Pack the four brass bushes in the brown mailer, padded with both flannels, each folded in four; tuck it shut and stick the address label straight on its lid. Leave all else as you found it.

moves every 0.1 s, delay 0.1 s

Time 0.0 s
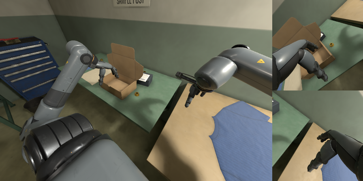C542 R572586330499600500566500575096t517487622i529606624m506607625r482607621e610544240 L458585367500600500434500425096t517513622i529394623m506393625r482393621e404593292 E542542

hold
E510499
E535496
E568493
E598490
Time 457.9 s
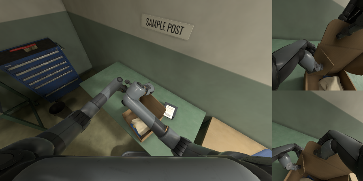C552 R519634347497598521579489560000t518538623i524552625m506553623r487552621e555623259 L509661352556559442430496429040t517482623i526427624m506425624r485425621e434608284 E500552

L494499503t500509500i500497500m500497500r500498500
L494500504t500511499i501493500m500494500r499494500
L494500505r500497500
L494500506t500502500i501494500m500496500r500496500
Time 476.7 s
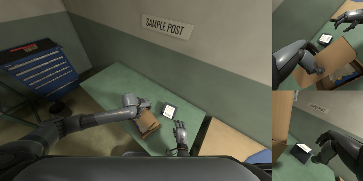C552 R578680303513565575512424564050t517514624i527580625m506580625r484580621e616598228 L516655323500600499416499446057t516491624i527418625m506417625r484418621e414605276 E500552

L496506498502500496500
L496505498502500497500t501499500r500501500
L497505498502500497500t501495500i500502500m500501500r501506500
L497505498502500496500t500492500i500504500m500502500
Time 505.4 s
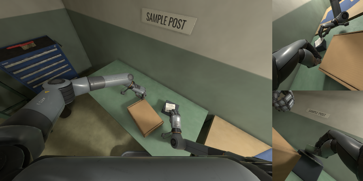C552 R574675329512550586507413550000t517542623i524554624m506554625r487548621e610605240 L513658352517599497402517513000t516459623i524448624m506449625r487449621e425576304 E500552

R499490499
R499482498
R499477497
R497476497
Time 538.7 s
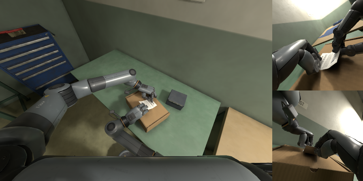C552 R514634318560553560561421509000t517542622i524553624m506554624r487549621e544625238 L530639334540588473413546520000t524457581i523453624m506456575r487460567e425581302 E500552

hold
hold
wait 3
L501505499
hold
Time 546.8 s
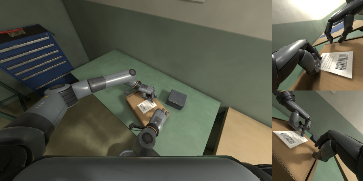C552 R536637304530587540553450569020t517529623i525566625m506565624r486566621e575620209 L530639334541587473414546520000t524456581i524451624m506456575r487460567e425581302 E500552

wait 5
R501501501t499498500
R501502501
hold
hold
R501503501
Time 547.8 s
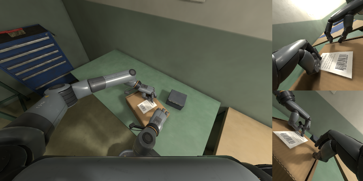C552 R536637305530587539553450569021t517528623i525566625m506565624r486566621e575620209 L530639334541587473414546520000t524456581i524451624m506456575r487460567e425581302 E500552

hold
R501503501t500497501 L501506499
R501503501
L501505499i500496501
hold
Rt500496501 L500505499
Rt500495501 L498505498
L496504497
L495504495
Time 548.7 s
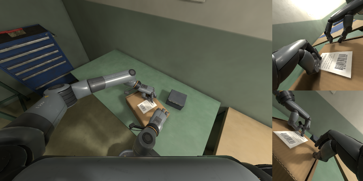C552 R536636304530587539553450569021t517529623i525566625m506565624r486566621e575620209 L529639334541587473413546520000t524456581i524450625m506456575r487460567e425581302 E500552

L494503495
Rt499495501 L492503495
L492504495i500498500
Rt499494501 L492504495i500499500
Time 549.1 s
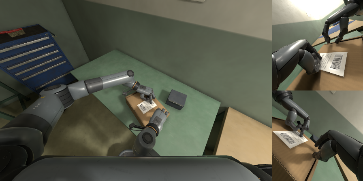C552 R536636304530587539553450569021t517529623i525566625m506565624r486566621e574620209 L526639331540588473413546520000t524456581i524449625m506456575r487460567e422581301 E500552

L491503495
L490503495i500500499
Rt499494501 L490504495i500500499
L490504495i500500499
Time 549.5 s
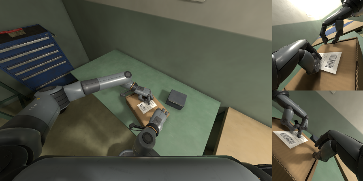C552 R536636305530587539553450569021t517528623i525566625m506565624r486566621e574620209 L523639329540588473413546520000t524456581i524449625m506456575r487460567e418581299 E500552

L490504494i500501499
Rt499493501 L489504494i500501499
L489504494i500502499
L490503495i500501499
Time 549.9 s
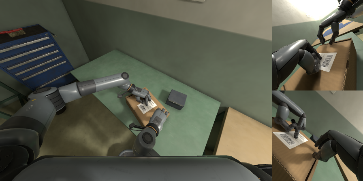C552 R536636305530587539553450569021t517528623i525566625m506565624r486566621e574620209 L519639327540587473413546520000t524456581i524449625m506456575r487460567e414581297 E500552

L490503495i500501499
L490503495
L491504495
Rt499493501 L491503495
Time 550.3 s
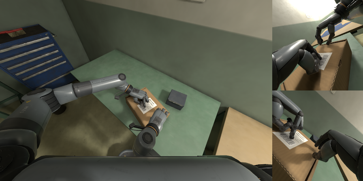C552 R536636305530587539553450569021t517528623i525566625m506565624r486566621e574620209 L515639325540588473413546520000t524456581i524450625m506456575r487460567e410580295 E500552

L491503495
L492503496
L493503496i500500499
L493503496i500500499
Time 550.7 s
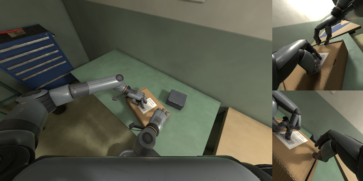C552 R536636305530587539553450569021t517528623i525566625m506565624r486566621e574620209 L512639323540588473413546520000t524456581i524450625m506456575r487460567e407580293 E500552

L494503497i500500499
Li500500499
hold
Rt499492501 L498503500
hold
L499503499
L501503496
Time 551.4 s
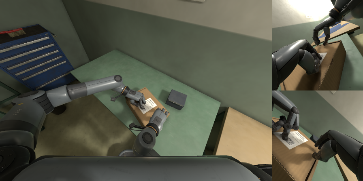C552 R536636305530587539553450569022t517528623i525566625m506565624r486566621e574620209 L510639322540588473413546520000t524456581i524450625m506456575r487460567e405580292 E500552

L503503492
L506503489
L508503490i500498500
L509503494i500497500
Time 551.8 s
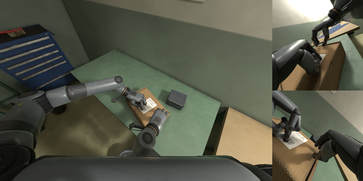C552 R536636305530587539553450569022t517527623i525566625m506565624r486566621e575620209 L512639319540588473413546520000t524457581i523453624m506456575r487460567e405580292 E500552

L511503498i500496501
L512502503
L511503506i500495501
L511503507
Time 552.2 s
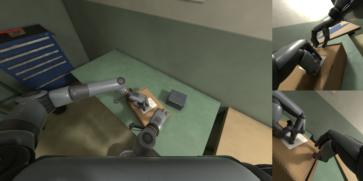C552 R536636305530587540553450568022t517528623i525566625m506565624r486566621e575620209 L516639318540588473413546520000t524457581i524452624m506456575r487460567e407580293 E500552

L511503508
Rt499492502 L511503507i500495501
L510504507
L511504508
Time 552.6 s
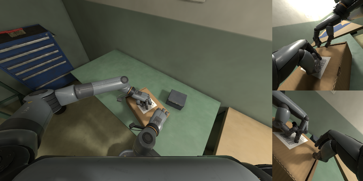C552 R536636305530587540553450568021t517528623i525566625m506565624r486566621e575620209 L520639321540588473413546520000t524457581i524452624m506456575r487460567e412581295 E500552

L511503508
L511503508
L511503508
Rt499490501 L511504508
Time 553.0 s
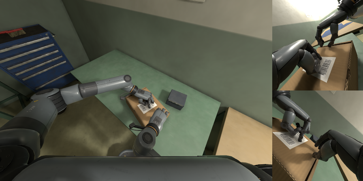C552 R536636305530587540553450568021t517529624i525566625m506565624r486566621e575620209 L524639324540587473413546520000t524457581i524451624m506456575r487460567e416582297 E500552

L511504508i500495501
L511503508
L511504508
L510504509
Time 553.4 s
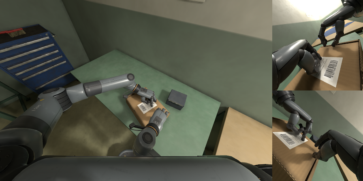C552 R536636305530587540553450568021t517528624i525566625m506565624r486566621e575620209 L529639326540587473414546520000t524456581i524451624m506456575r487460567e420583299 E500552

Rt499490501 L508504510
L505503511
L501504512
Rt499489501 L498504513i500497500
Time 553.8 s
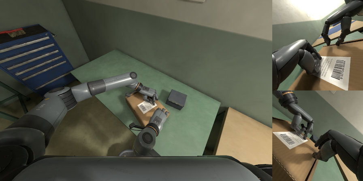C552 R536636305530587540553450568021t517528624i525566625m506565624r486566621e575620209 L532639330540587473414546520000t524456581i524449625m506456575r487460567e424584301 E500552

L495504513i500498500
L493504512
L493505512i500500499
Rt499489501 L493505512i500501499
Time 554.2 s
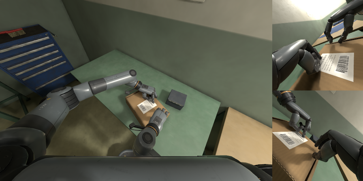C552 R536636305530587540553450568022t517528624i525566625m506565624r486566621e574620209 L530639334540587473414546520000t524456581i524447625m506456575r487460567e426584301 E500552

L492505512
L490506511i500502499
L489506509i500503499
Rt498490501 L488506505
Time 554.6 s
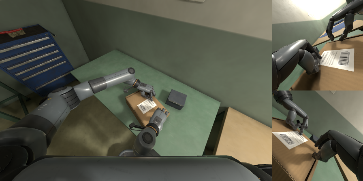C552 R536636305530587540553450568022t517527623i525566625m506565624r486566621e574620210 L527639338541587473414546520000t524456581i524446626m506456575r487460567e427584301 E500552

L487506501i500504498
L487506497
L487505495i500505498
Rt498491501 L487505494i500506498
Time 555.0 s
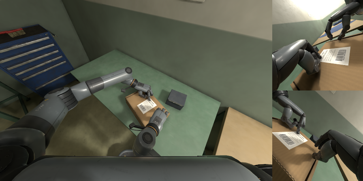C552 R536636305530587540553450568023t517526623i525566625m506565624r486566621e574620209 L523639338541587473414546520000t524456580i524446626m506456575r487460567e423584300 E500552

L487505494i500506497
L488505494i500506497
L488505494
Rt498492501 L488505494
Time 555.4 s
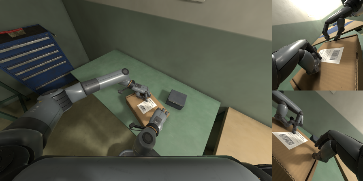C552 R536636305530587540553450568023t517527623i525566625m506565624r486566621e574620209 L519639335541587473414546520000t524456581i524450625m506456575r487460567e418584298 E500552

L488505493i500504498
L489504493
L488504494i500503498
Rt498493501 L489504494
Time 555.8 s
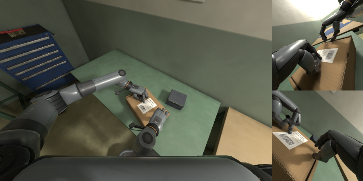C552 R536636305530587540553450568023t517527623i525566625m506565624r486566621e574620209 L514639333541587473413546520000t524456581i524452624m506456575r487460567e414584295 E500552

L489504493i500502499
L489504493
L489504494i500501499
L490504493i500501499
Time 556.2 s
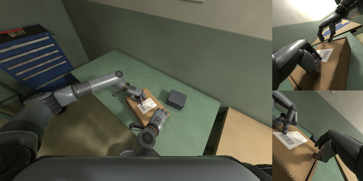C552 R536636305530587540553450568022t517527623i525566625m506565624r486566621e574620209 L510639330540588473413546520000t524457581i524452624m506456575r487460567e410584293 E500552

Rt499494502 L491504491i500500499
L496504490
L501504490i500500499
L502504493i500499500
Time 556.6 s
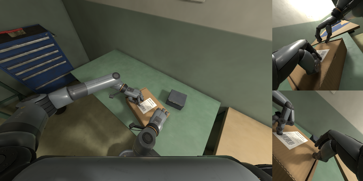C552 R536636305530587540553450568022t517528624i525566625m506565624r486566621e575620209 L507639327540588474413546520000t524457581i524452624m506456575r487460567e406583290 E500552

Rt499493501 Li500498500
Li500497500
hold
Rt499493500 Li500496501
R501502501 L501501499
R501497501e502492500 L501496499e500493500
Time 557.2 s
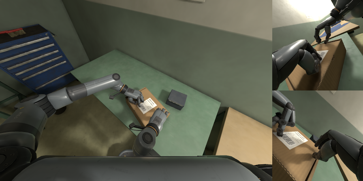C552 R536636305530587539553450569022t517528624i525566625m506565624r486566621e575620209 L508639325540588474413546520000t524457581i524453624m506456575r487460567e406583290 E500552

R501489500e502484500 L501489499i500496501e500486500
R500482499t500499500e501479500 L500482499i500498500e500480500
R500478499t501504500e500479500 L500478499i500501500e499478500
R500474500t501505500e499479500 L500473500e498477500
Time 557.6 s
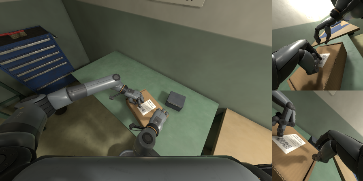C552 R536637304530587539553450569027t516522624i525566625m506565624r486566621e575621209 L508640324540588473413546520000t524457581i524452624m506456575r487460567e405585290 E500552

R500476501t501505500e499479500 L500476501e499479500
R500478500e500479500 L500478501e500479500
R500479500e500479500 L500479500e500479500
R500479500e500479500 L500479499e499479500
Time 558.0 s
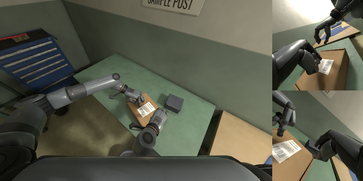C552 R536636304530587539553450569022t517527624i525566625m506565624r486566621e574621209 L508638325540588473413546520000t524456581i524452624m506456575r487460567e405584289 E500552

R500481500e501479500 L500481499e500480500
R500481500e501479499 L500481500e500480500
R500480500e500479499 L500480500e500479500
R500479500e500479500 L500479500e500479500
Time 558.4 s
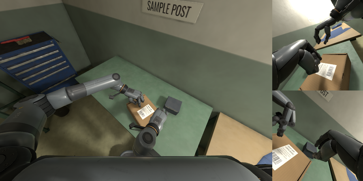C552 R536636304530587539553450569022t517528624i525566625m506565624r486566621e574621209 L508639325540588473413546520000t524456581i524452624m506456575r487460567e405584290 E500552

R500479500e501479500 L500479500e500479500
R500479500e501479500 L500480500e500480500
R500479500e500479499 L500479500e500480500
R500479500e500479499 L500478500e500479500
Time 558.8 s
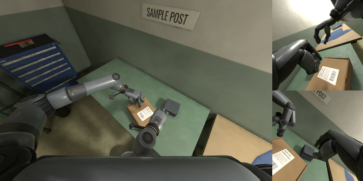C552 R536636305530587539553450569022t517528624i525566625m506565624r486566621e574621209 L508639325540588473413546520000t524456581i524452624m506456575r487460567e405584290 E500552

R500480499e501479500 L500480500e500479500
R500479499e501479500 L500480500e500479500
R500480500e500479500 L500480500e500479500
R500483500e501479500 L500482500e500480500
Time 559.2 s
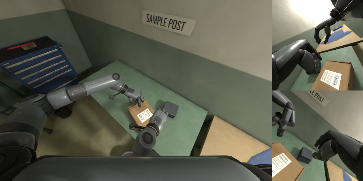C552 R536636304530587539553450569022t517528624i525566625m506565624r486566621e574621209 L508639325540588473413546520000t524456581i524452624m506456575r487460567e405584290 E500552

R500487500e502480500 L500486500e502483500
R500492500e501487500 L500492500e501490499
hold
hold
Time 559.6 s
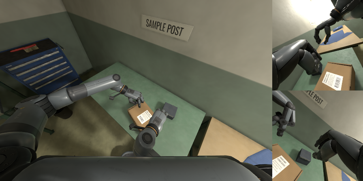C552 R536638304530587539553450569022t517528624i525566625m506565624r486566621e575620209 L508641325540588473413546520000t524456581i524452624m506456575r487460567e406584290 E500552

R503502498500499500500t500499500i500501500m500502501r500501500 L496500502500498500500
R507504495501498500500t500493500i501507500m500507501r499507500 L491500505501497500500
R509505492501497500500t500487500i501512500m500513501r499511500 L488500507501497500500
R509505491501497500500t500483500i502516500m500516500r499515500 L487499507501497500500
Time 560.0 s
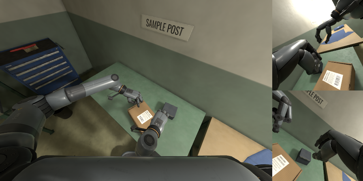C552 R538639303530586540552450569029t517524624i526570625m506570625r485570621e577618207 L505641326541588475413546518000t524456581i524452624m506456575r487460567e404583288 E500552

R510507492501497499500t500482500i502517500m500517500r498517500 L486500508501496501500
R511508492501497499500t500482500i502518500m500518500r498517500 L485500509501495501500
R512508491501496499500t500482499i501514500m500517499r498518500 L484501510501495500500
R513508490501496499500i501511499m500512499r499512500 L483501510501495500500
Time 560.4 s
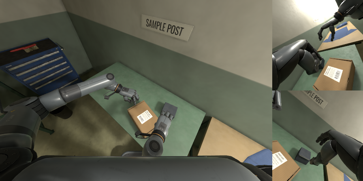C552 R543642299528586543548448571072t517503624i528591625m506591625r483591621e585614204 L499641330541589479411545513000t524456581i524452624m506456575r487460567e401582286 E500552

R514509488501496499500i501506500 L481500511501495501500e491493495
R514510488501496500500t500498500m500502500 L480500511501495501500
R514510488501496500500 L480501511502494500500
R514510489501496499500 L481501511501494500500
